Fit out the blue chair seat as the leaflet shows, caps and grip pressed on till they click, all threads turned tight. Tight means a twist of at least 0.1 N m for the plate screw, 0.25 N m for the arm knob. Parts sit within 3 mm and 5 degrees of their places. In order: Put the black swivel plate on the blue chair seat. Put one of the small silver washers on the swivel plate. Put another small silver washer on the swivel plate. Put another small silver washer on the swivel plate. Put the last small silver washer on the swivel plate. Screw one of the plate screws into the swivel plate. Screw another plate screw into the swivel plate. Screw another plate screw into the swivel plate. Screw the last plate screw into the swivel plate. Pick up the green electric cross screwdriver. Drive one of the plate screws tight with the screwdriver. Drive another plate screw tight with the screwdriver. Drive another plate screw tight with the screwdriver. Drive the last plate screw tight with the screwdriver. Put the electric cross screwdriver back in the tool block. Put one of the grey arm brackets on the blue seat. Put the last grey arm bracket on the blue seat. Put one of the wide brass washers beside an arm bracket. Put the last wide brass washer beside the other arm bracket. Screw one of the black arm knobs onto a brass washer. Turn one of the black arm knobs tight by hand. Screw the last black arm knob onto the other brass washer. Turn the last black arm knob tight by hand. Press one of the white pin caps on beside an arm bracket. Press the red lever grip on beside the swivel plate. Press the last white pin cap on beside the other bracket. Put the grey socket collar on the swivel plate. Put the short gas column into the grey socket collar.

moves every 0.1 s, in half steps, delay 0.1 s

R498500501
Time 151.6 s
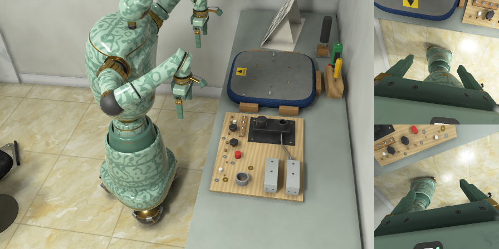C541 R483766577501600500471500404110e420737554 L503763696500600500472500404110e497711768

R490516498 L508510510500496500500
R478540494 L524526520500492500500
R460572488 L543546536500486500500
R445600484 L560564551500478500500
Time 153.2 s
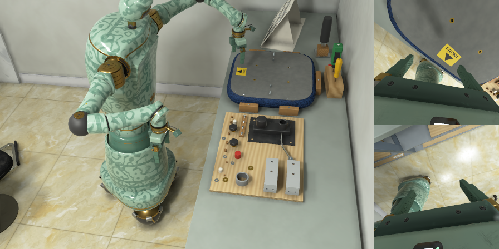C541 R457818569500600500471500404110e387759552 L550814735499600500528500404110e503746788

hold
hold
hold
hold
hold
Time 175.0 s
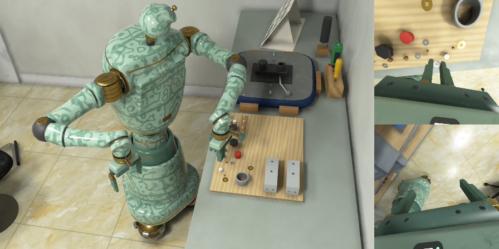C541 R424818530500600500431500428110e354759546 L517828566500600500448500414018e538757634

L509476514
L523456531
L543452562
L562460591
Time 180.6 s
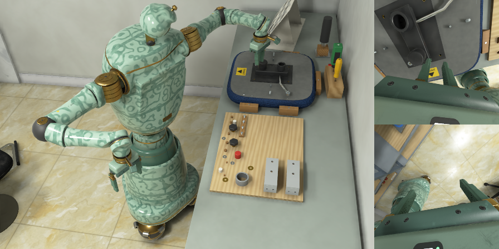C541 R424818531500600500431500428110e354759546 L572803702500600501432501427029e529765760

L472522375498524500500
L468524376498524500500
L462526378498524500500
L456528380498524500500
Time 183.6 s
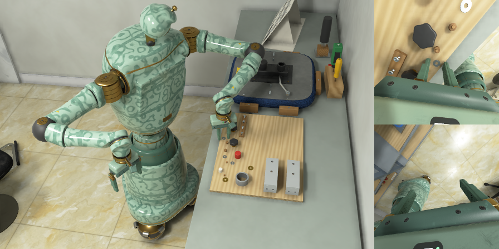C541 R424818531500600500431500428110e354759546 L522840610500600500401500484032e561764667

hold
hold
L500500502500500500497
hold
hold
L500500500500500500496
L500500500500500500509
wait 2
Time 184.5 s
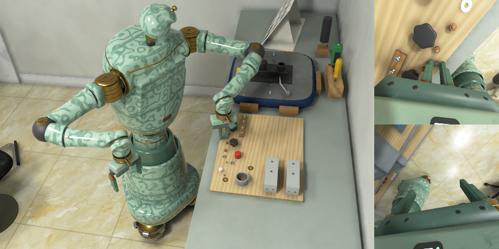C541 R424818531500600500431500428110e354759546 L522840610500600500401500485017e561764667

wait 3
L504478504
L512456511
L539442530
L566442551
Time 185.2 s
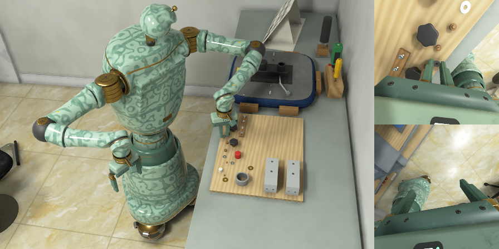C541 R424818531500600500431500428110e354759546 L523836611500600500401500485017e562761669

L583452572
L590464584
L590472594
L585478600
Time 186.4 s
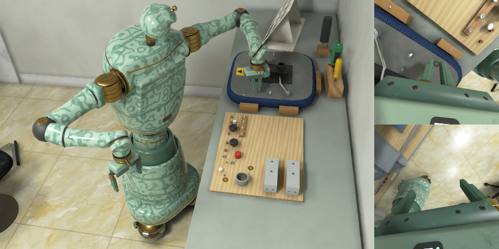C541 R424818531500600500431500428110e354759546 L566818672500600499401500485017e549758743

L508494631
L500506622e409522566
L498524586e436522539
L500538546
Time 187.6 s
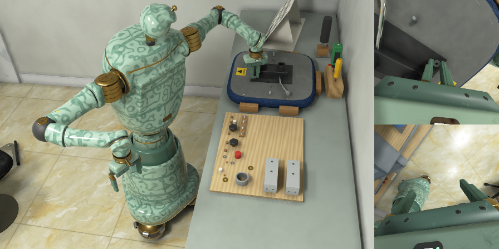C541 R424818531500600500431500428110e354759546 L568825704500600500401500485017e525764762

L500508500
hold
hold
hold
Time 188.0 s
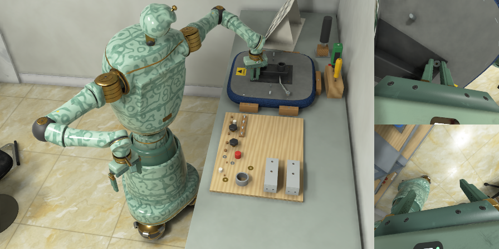C541 R424818531500600500431500428110e354759546 L567827704499600500401499485017e526764762

L500502500500500500511
hold
hold
hold
L498488496
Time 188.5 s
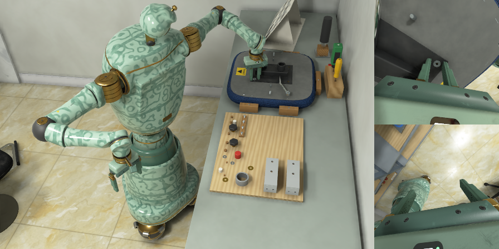C541 R424818531500600500431500428110e354759546 L568827704499600500401499485028e526764762

L499464486
L500452456
L502456414
L502470382
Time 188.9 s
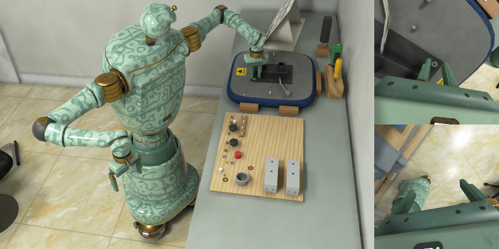C541 R424817531500600500431500428110e354759546 L568820698500600500401500485028e529762761

L498488368
L490502363498500500500
L484508363e587478390
L478512367
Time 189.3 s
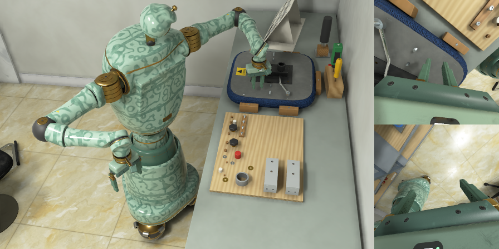C541 R424817531500600500431500428110e354759546 L567818670499600501401499485028e549758743

L472512367
L464514368
L458512370
L454512372
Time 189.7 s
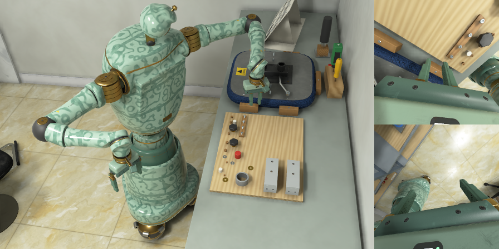C541 R424818531500600500431500428110e354759546 L559821639500600501401500485028e565754709

L446512373
L440514377
L436514381
L429512383
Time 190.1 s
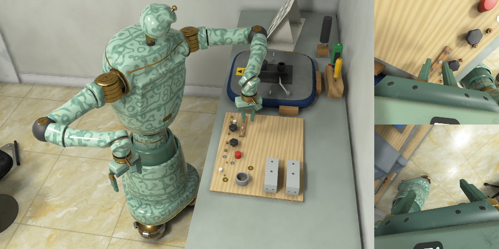C541 R424818531500600500431500428110e354759546 L546824613500600501401500484028e565754681

L425512386
L419512392
L417512396
L426516412
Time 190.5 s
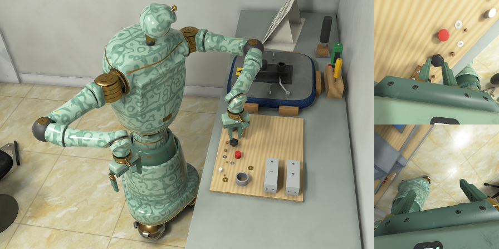C541 R424818531500600500431500428110e354759546 L532827592500600501401500484028e559755661

L445522437
L468520464
L489510485
L498502496498500502500
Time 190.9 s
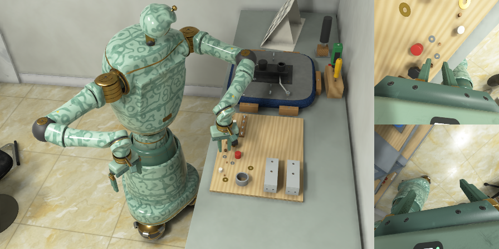C541 R424818531500600500431500428110e354759546 L521831581500600501401500485028e549759645

hold
hold
L502526500498500500503
L502550500
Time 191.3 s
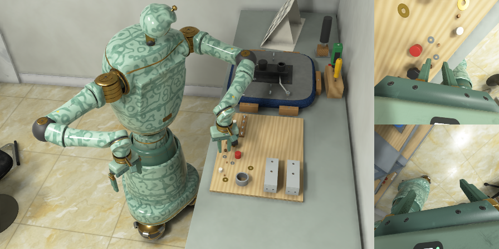C541 R424818531500600500431500428110e354759546 L521831580499600500401499484028e549759645

L502548500
L502530500e494512494
L500514500e496502496
hold
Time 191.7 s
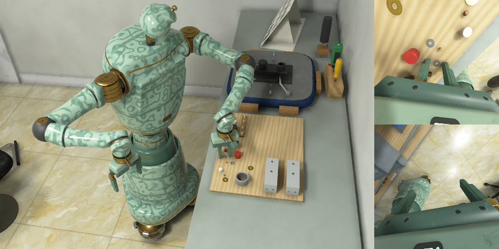C541 R424817531500600500431500428110e354759546 L522840580500600500401500484031e549764645

hold
hold
L500500502500500500485
hold
hold
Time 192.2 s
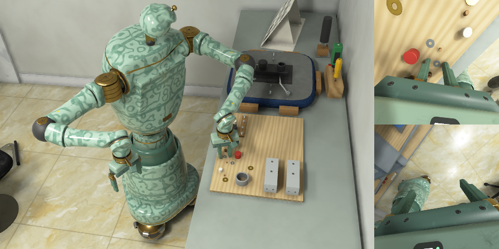C541 R424818531500600500431500428110e354759546 L522840580500600500401500484017e549764645

L498500500500500500497
hold
hold
L500500500500500500496
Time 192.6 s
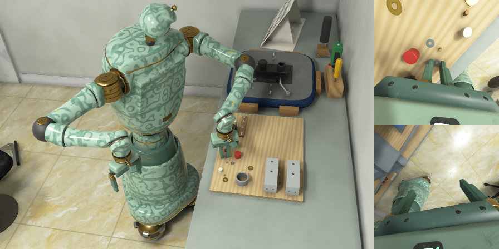C541 R424818531500600500431500428110e354759546 L522840580500600500401500484017e548764644

L500500500500500500509
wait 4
L504478506
L511454517
L534438544
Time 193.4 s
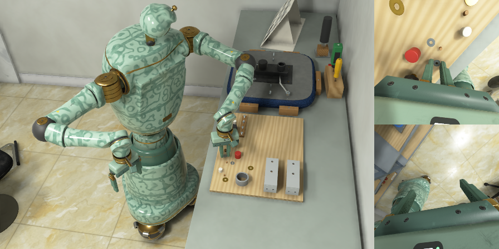C541 R424818530500600500431500428110e354759546 L522837581500600500401500484017e549763645

L555438575
L571448597
L579464606
L583476610
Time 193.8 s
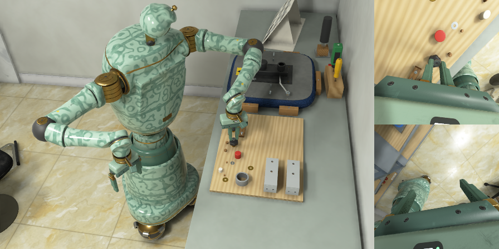C541 R424818531500600500431500428110e354759546 L534825597500600499401500484017e559755660

L583482612
L585482614
L583484614
L583484612
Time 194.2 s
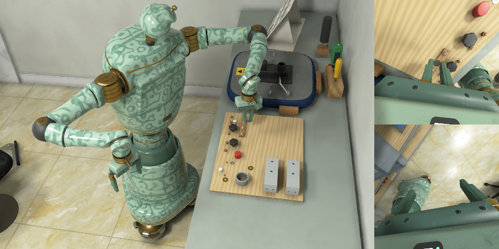C541 R424818531500600500431500428110e354759546 L554821623499600499401499484017e566753694

L585484612
L585484612502500498500
L585484614
L583482614
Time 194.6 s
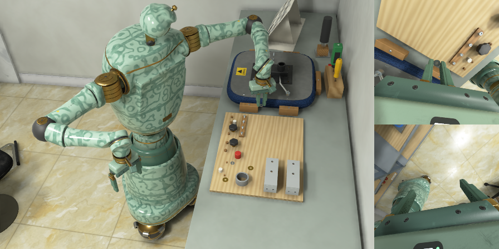C541 R424818531500600500431500428110e354759546 L572818646500600499401499485017e562754718

L585482614
L585484614
L583484614
L583486614
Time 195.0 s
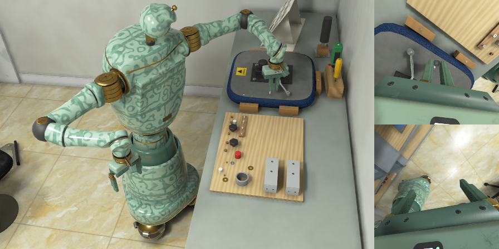C541 R424818531500600500431500428110e354759546 L587814666499600499401499485017e557755731

L583490612
L581504610
L573522602
L551542568502500498500
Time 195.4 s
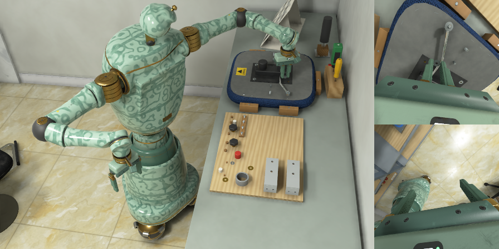C541 R424817531500600500431500428110e354759546 L606815691499600499401499485017e552757739

L526552535
L510536510
L502512502
hold
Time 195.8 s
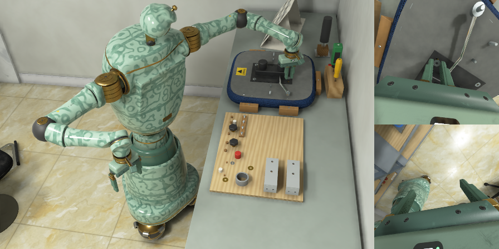C541 R424818531500600500431500428110e354759546 L609822695500600500401500485017e552758739

hold
L500514502
L500528504
L500526504
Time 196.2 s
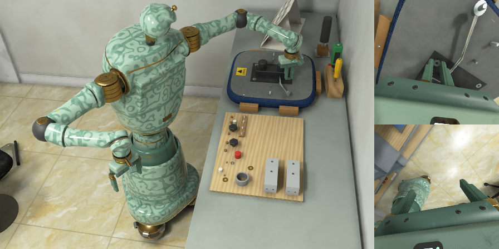C541 R424818531500600500431500428110e354759546 L609824696500600500401500485017e552759739

L498518502
L498508500
hold
hold
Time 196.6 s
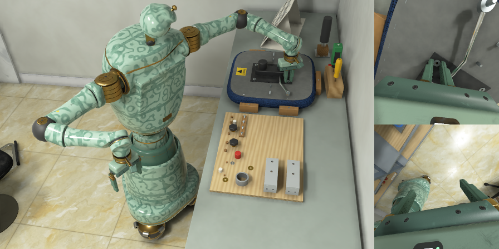C541 R424818531500600500431500428110e354759546 L609827696500600500401500485017e552759739

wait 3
L500502502
hold
hold
L500502500502500500511
hold
L500502500500500500500
hold
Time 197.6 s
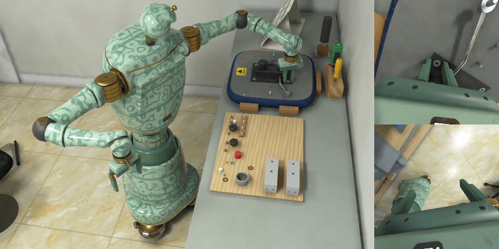C541 R424818531500600500431500428110e354759546 L609827696500600500401500485028e552759739

L498498502
L496476500
L494450492500502500500
L479428469500510500500
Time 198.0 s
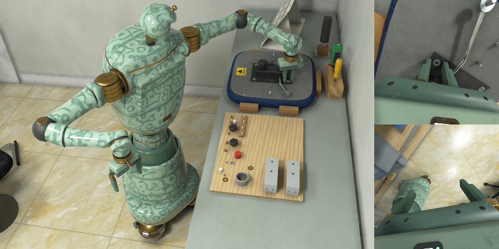C541 R424818531500600500431500428110e354759546 L609826696500600500401500485028e552759739

L465422442500516500500
L448438417500522500500e513480487
L437462401500528500500
L433484393500530500500
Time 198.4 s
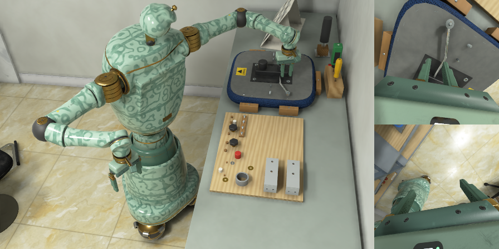C541 R424817531500600500431500428110e354759546 L602811685500600500400500495028e553756738

L431502389500530502500
L431512389500530502500
L429516391500532502500
L429520391498532500500e529490429
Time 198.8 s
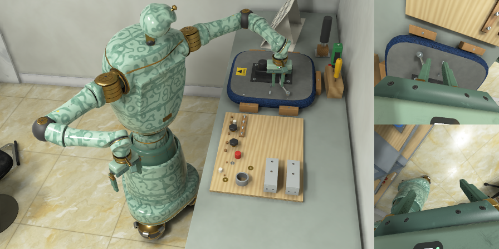C541 R424818531500600500431500428110e354759546 L588810662500600501401500517028e558754728

L431522391498530500500e528490419
L433520391498530500500
L429520391500530502500
L429520391500530502500
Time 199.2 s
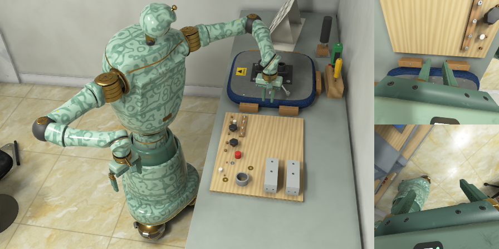C541 R424817531500600500431500428110e354758546 L571815637500600501409500541028e565753705

L431520391498530500500
L431522391498530500500
L431522391498530500500
L431520391498530500500
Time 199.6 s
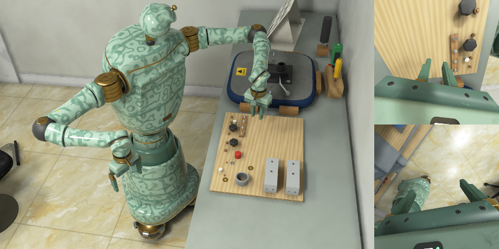C541 R424817531500600500431500428110e354758546 L557820614500600501420499560028e565755681

L431520391498530500500
L431520393498530500500
L431520391498530500500
L433520393498530500500
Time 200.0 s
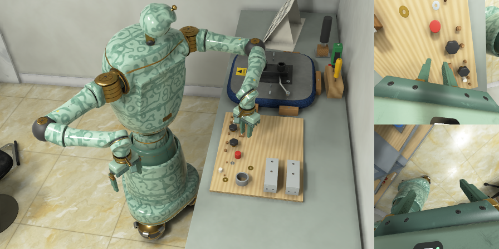C541 R424818531500600500431500428110e354758546 L544824594500600501433499574028e560758663

L437522399498528500500
L452526422498522500500
L468526448498514500500
L487516475498508500500
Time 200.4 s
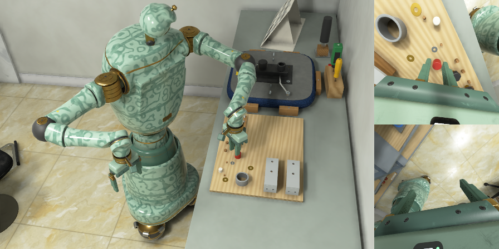C541 R424818530500600500431500428110e354758546 L531829574500600501449499586028e547764643

hold
hold
hold
hold
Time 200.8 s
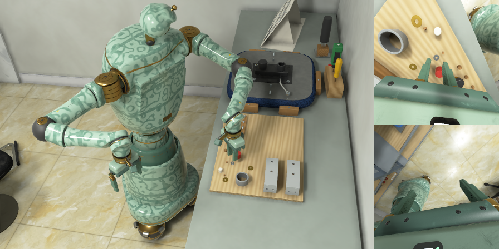C541 R424818531500600500431500428110e354758546 L529831570500600500452500588028e545766640

L498526500500500500503
L498550500
L498550500
L500530500
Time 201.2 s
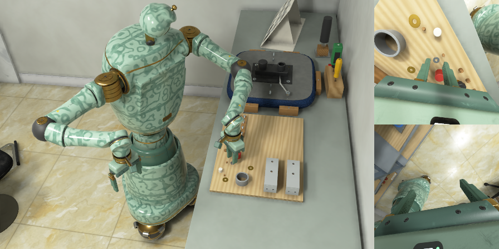C541 R424818531500600500431500428110e354758546 L529838570500600501452499588031e543771640

L500514502
hold
hold
hold
